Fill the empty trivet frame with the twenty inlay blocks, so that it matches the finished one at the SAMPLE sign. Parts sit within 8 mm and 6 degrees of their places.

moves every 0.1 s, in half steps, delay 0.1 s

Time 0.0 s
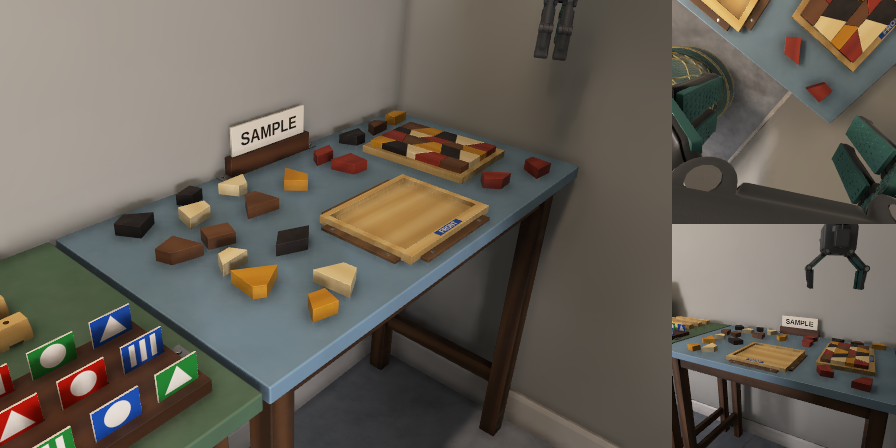C530 R596568529501600500530500595112e624448431

hold
R493502496500498500500e484502494
R481504491500496500460e460508484
R455510479500492500460e427516469
R426518465500488500460e395528453
R402528455500484500465e400532453
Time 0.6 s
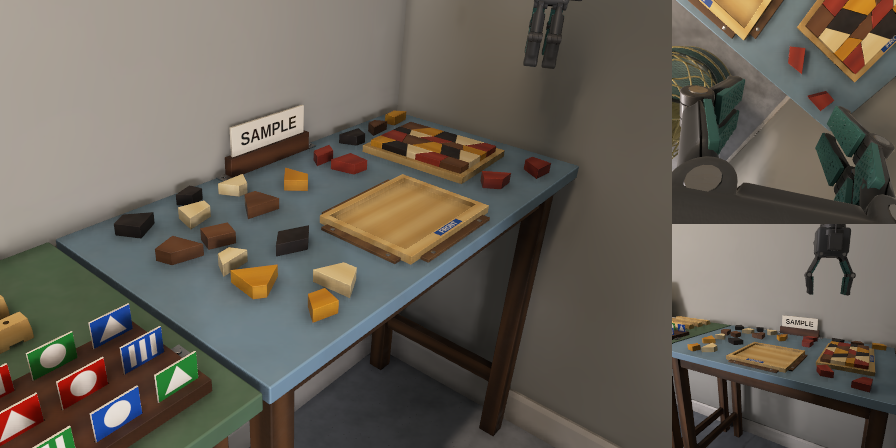C530 R589570526501600500525500597072e616450427

R393536451500482500500e431526468
R393540451500480500500e451520483
R393540451501480502500e457518489
R388542448499482502500e458520491
R390542448499482502500e463518500
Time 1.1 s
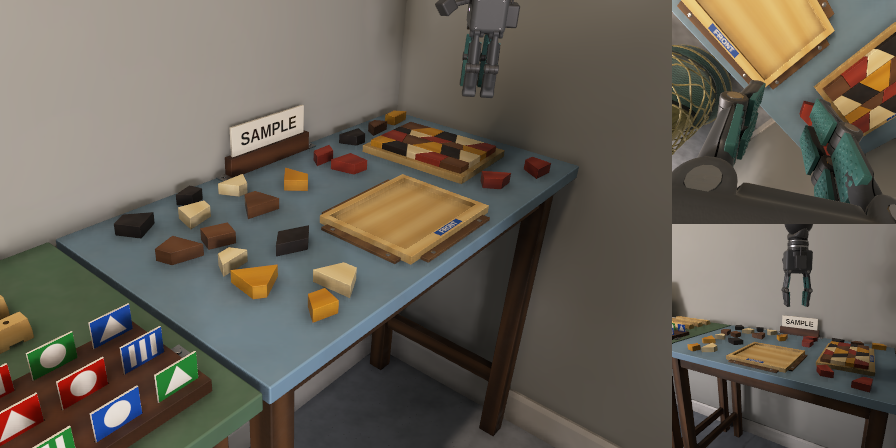C530 R560580514502600500508499600048e595457419

R390542450499480502500e471516508
R390542450501480502500e465518508
R388542450501482502500e457526502
R390542448499482502500e452530499
R390542450499480502500e450532500
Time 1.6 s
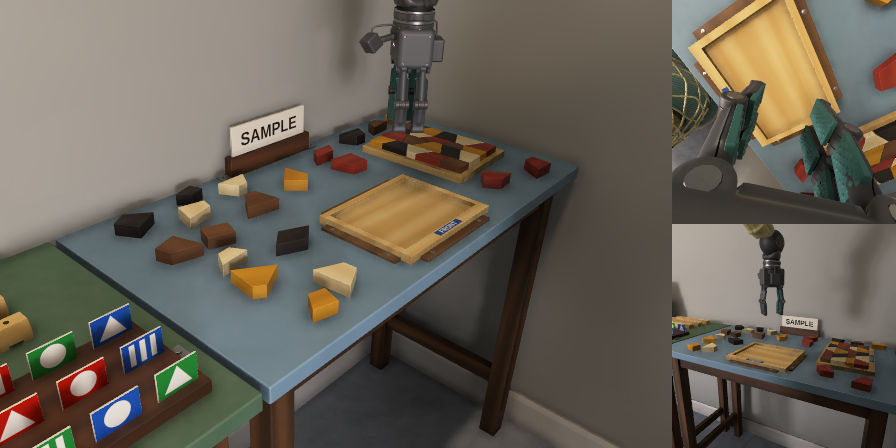C530 R530592501502600500491500600048e583464419

R391540452499480502500e448534500
R388542450501480502500e448538498
R388542450501480502500e448542498
R390542450499482502500e458536520
R390540450499482502500e461536530
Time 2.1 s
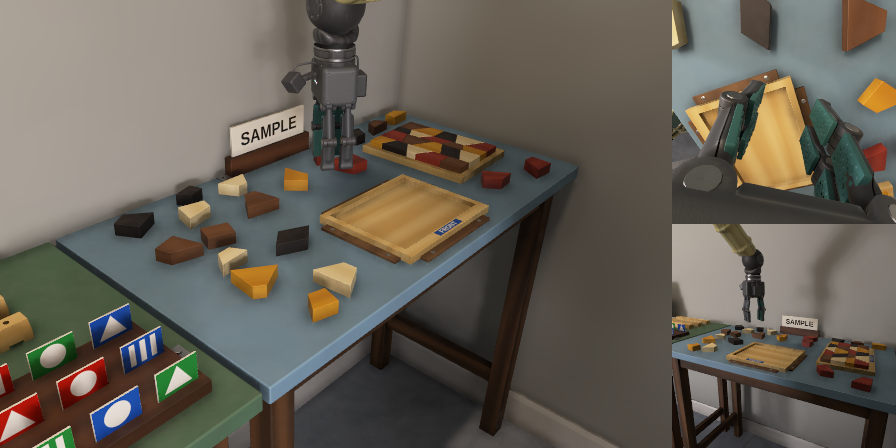C530 R500604488502600500472500596048e567475418

R389540452499480504500e453544517
R389540452501480504500
R393540453501482502500
R401538457501484502500
R417532465499486502500
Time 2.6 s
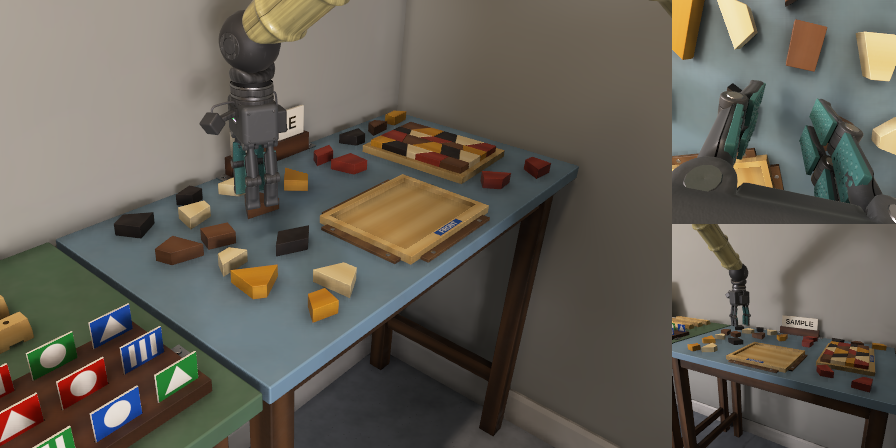C530 R470616476502600500455501590048e553488421

R436524472499490502500e473534516
R460514484501494504500
R479506493501496504500
hold
R498498501
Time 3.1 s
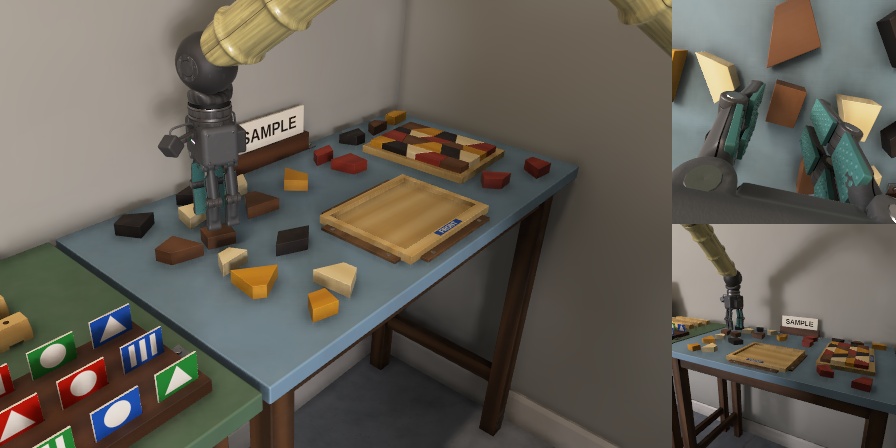C530 R457621470501600500449500586048e546498423

hold
hold
R500500500
R500508500
R501518502
R501524504
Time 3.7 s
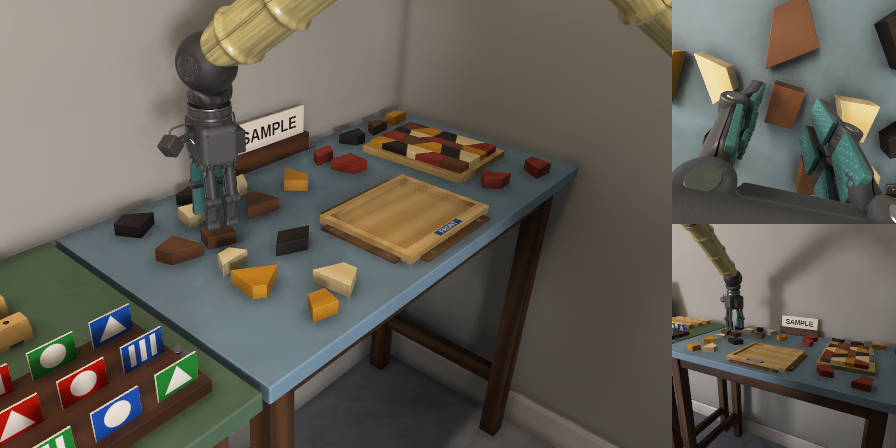C530 R457622471500600500449500586048e546498423

R501524502502500499500
R500520500
R500514500
R500508500
hold
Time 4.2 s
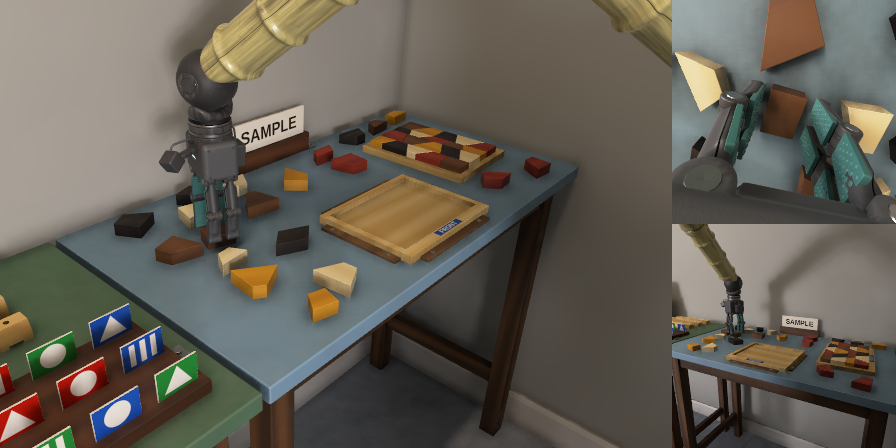C530 R457627471501600501449500586048e544501424

hold
R500500500500500500480
hold
hold
hold
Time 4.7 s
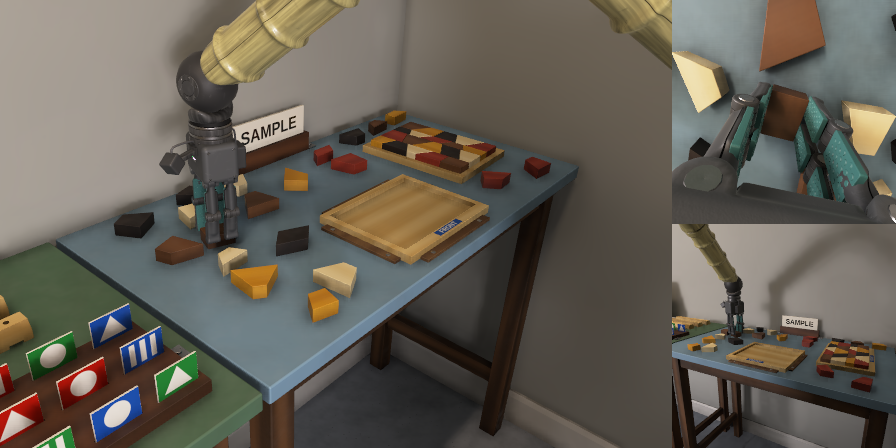C530 R457628471501600501449500586034e544501424

hold
R502498499500500500493
hold
hold
R499500498
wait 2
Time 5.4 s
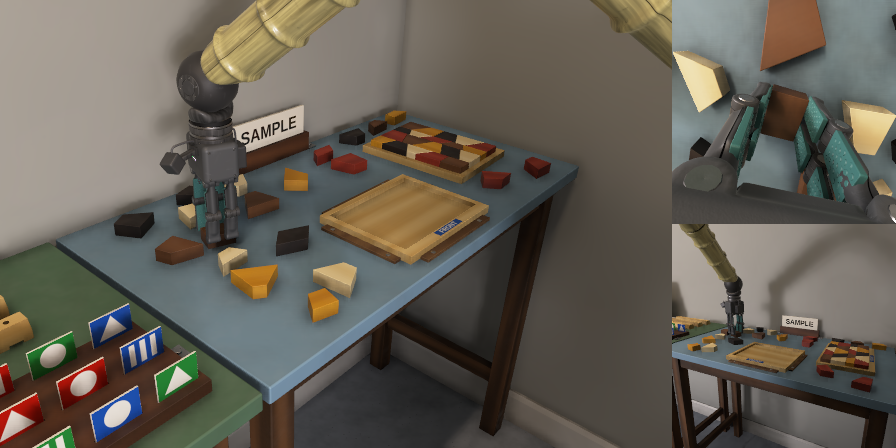C530 R457628471501600501449500586035e544501424

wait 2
R499490498
R502476499
R512460505500498500500
R528454511500494500500
R554458522500490500500e540450508
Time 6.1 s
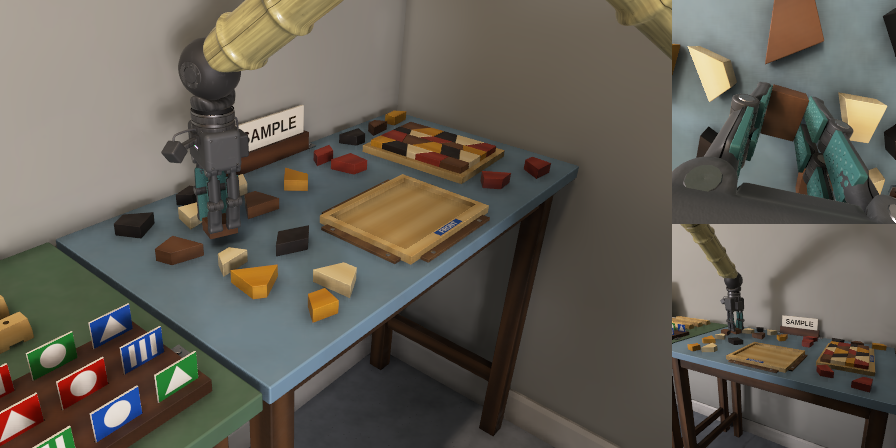C530 R459622472501600501448499585035e546498424

R580470534500486500500e547444518
R599484541499482498500e552442531
R606494543499480498500e554446537
R606502545499480498500e553452541
R606504545499480498500e554458543
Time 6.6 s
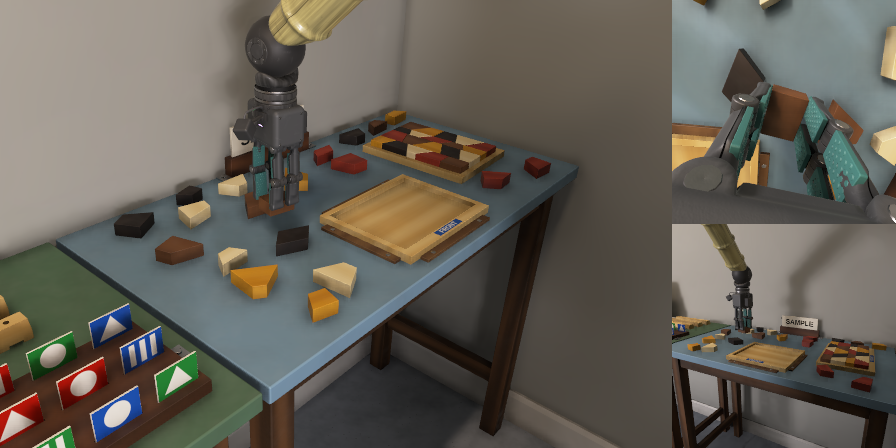C530 R483617481500600501435500576035e559483430

R599506543499482498500
R590506539500484500500
R573506529502488499500
R553506520501490498500
R530504512
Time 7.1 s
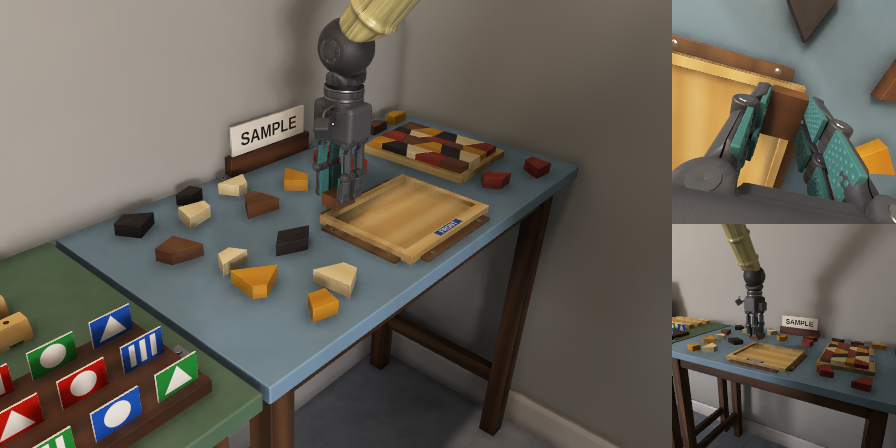C530 R507618490500600501425500566035e573473441

R514502506
R505500503500500500500
hold
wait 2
R499502498
R499506498
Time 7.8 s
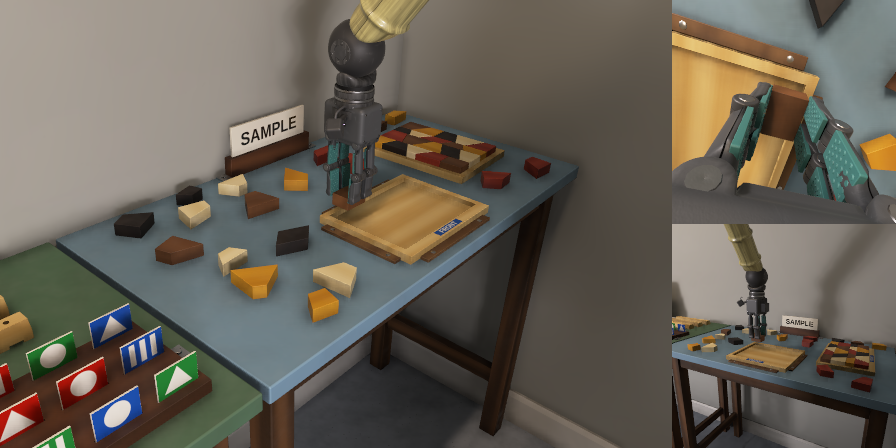C530 R510619492501600500423500564035e575472443

R499508498
R499510498
R499510498
R500510500
R500510500
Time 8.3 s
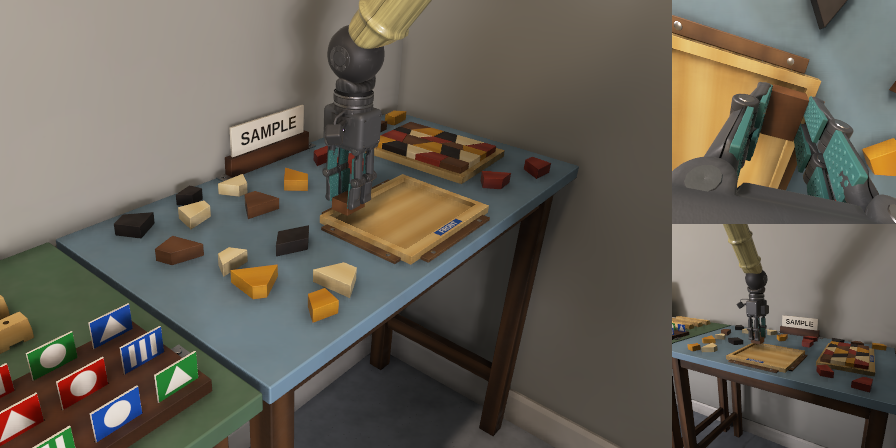C530 R510621491501600500423500564035e574473444

R500510500
R501510498
R501510498
R500510500
R500510500
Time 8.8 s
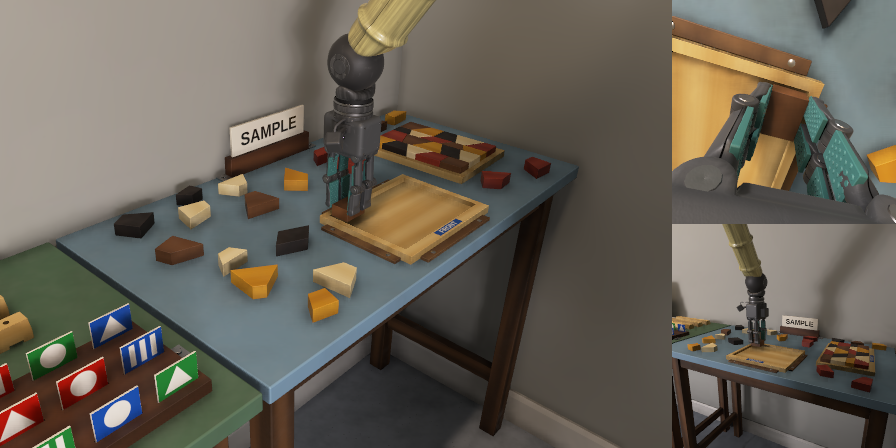C530 R510624491501600500423500564035e573475445

R498508499
R496504499
R496502499e492504494
R496500499
R498498499500500500510
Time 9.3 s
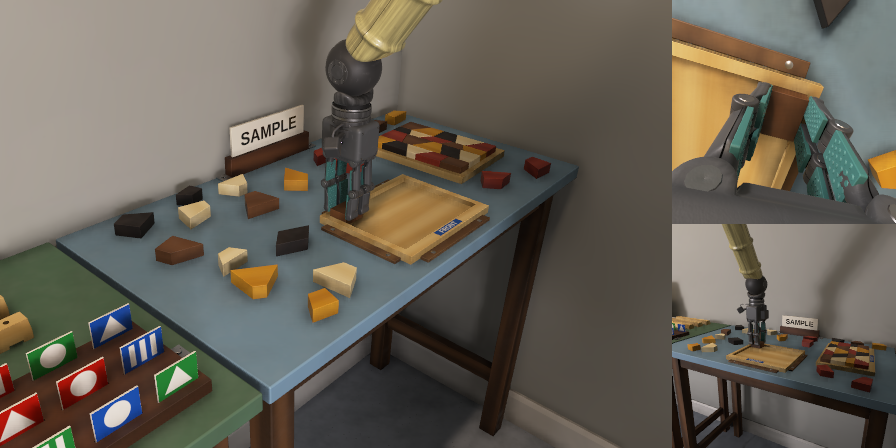C530 R510626491501600500423500564035e571476445

R499500498500500500507
hold
hold
hold
hold
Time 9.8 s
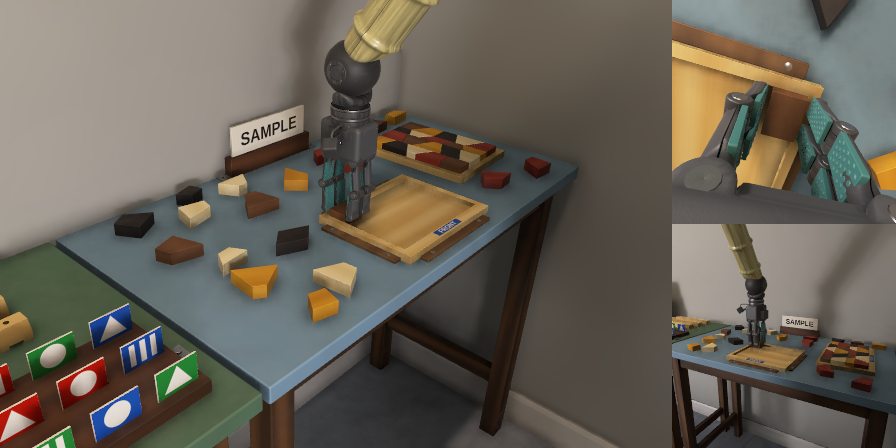C530 R509626491501600500423501564042e570476445

hold
R500488500
R502474501500500500506
R510458506500504500500
R525450514500510500500
R552456531500518500500
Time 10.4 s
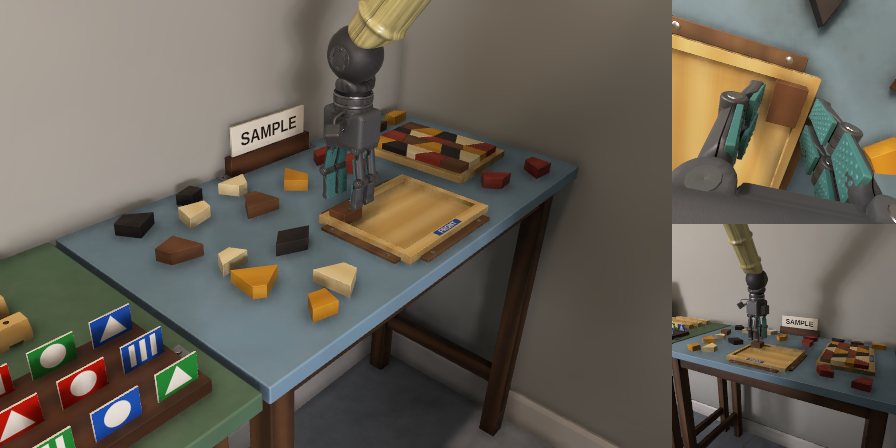C530 R511620492501600500425500566048e574473444

R576468549500528500500e542470503
R592484559500534500500e538476508
R598494562500538500500e536482517
R601500563499540498500e533486522
R601500565499538498500e529488523
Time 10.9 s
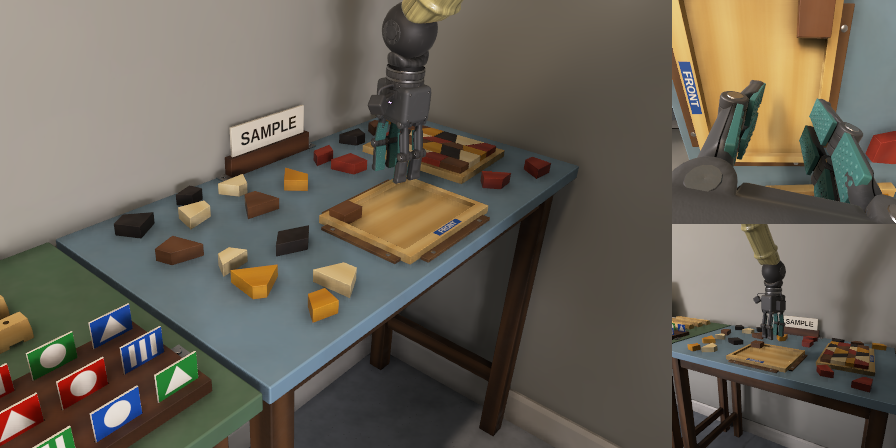C530 R534614506500600500447500585048e585466446

R601502563501538498500
R603502562501538498500
R601506563502538499500
R601512563500538500500
R596518560499536498500e512506536
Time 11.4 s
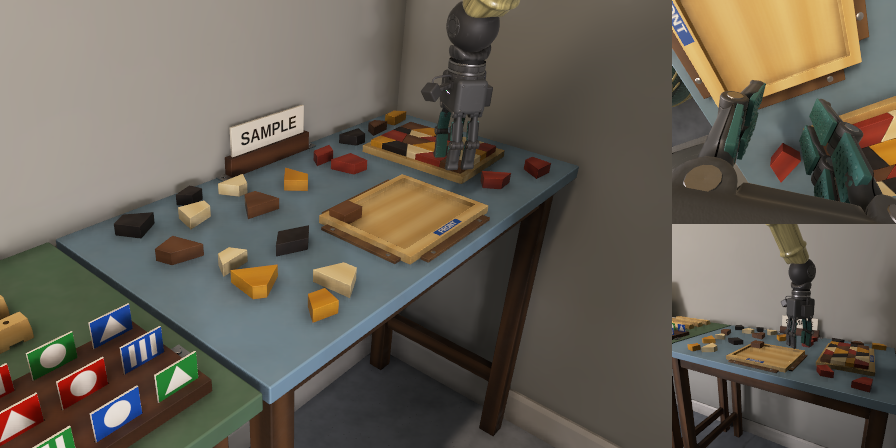C530 R562615522500600500481500598048e594463454

R588520554501534498500e505510534
R568518541501526498500
R548516530501518498500
R528510519501512498500
R513504509
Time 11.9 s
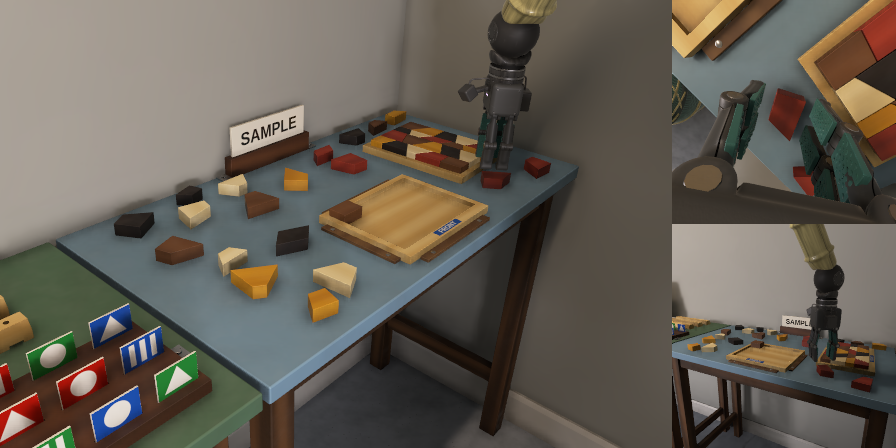C530 R581619534500600500506500600048e599465464

hold
hold
R500500500
hold
hold
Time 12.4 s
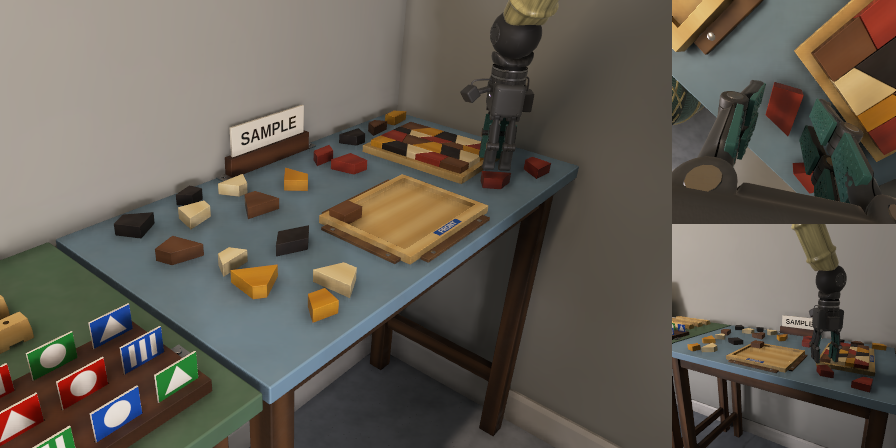C530 R582620534501600500507500600048e599465465

hold
R500508500
R500518500
R500526500
R502526499
R501520498
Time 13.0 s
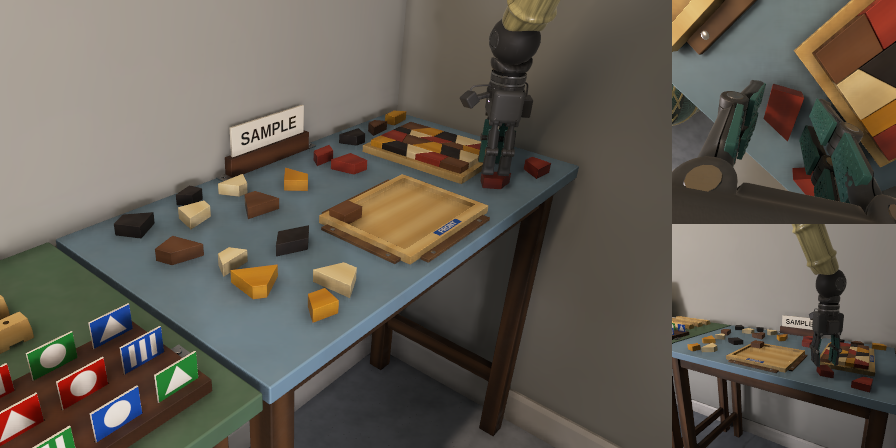C530 R582623535501600500507500600048e598467468

R499514498
R500508500
R500504500
hold
R499500498501500502480
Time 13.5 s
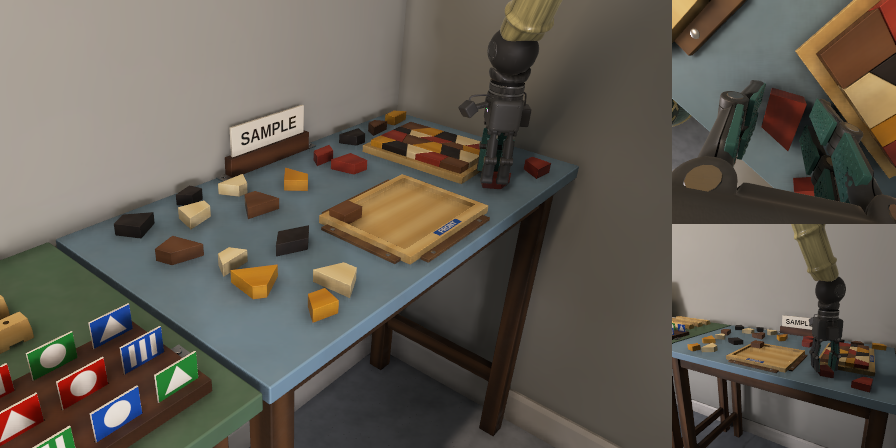C530 R582627535501600500507500600048e597469471

hold
R502498499
hold
hold
hold
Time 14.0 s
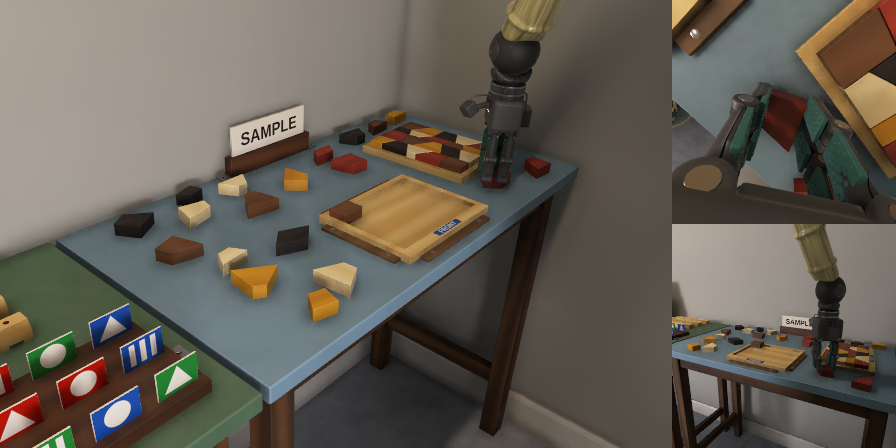C530 R582627534500600500507500600035e598468471

R500490500500500500493
R498476499
R487460491500496500500
R474452482499488498500e492482450
R445458468499476498500
R419470454500466500500
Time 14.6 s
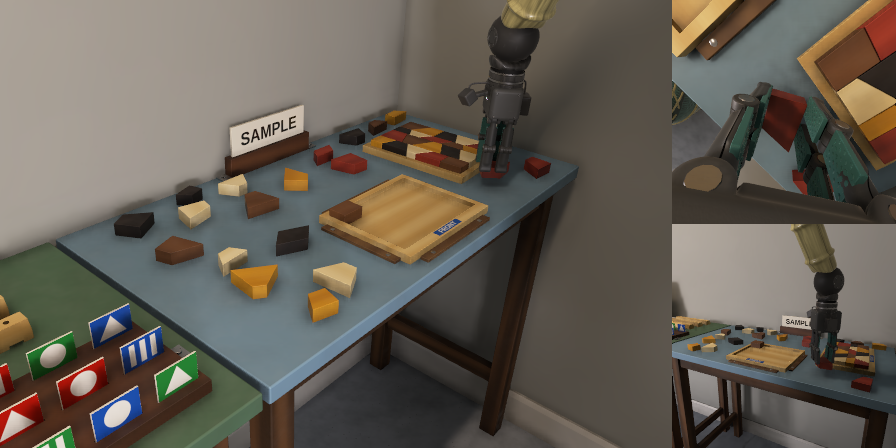C530 R579620533500600500503500600035e598465464

R401484445500460500500
R396494440500456500500
R393500439501454502500e472506473
R391500439499454502500
R393502437498456501500
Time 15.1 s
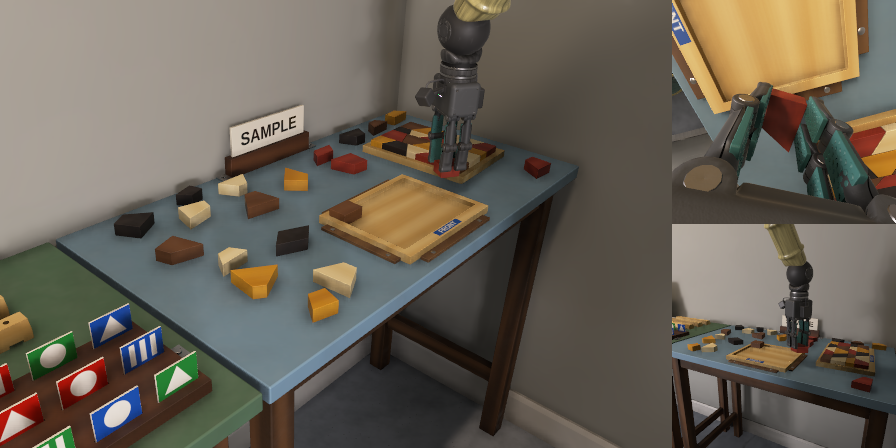C530 R553616519501600501465500594035e591465453

R393504439498456501500
R401508443499458502500
R411508448499462502500e469516492
R428508458499470502500
R446506470501478502500
